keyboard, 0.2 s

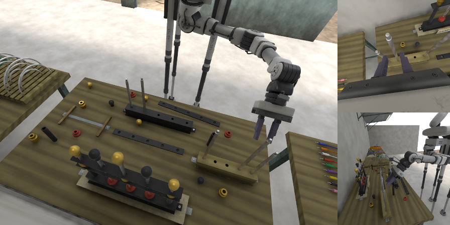R 350 482 288, -21 71 -67, -95 -1 30, 33. Base. Camera 1556, 4 78 62, 100 -5 0

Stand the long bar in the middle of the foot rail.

> a3 f14 s10
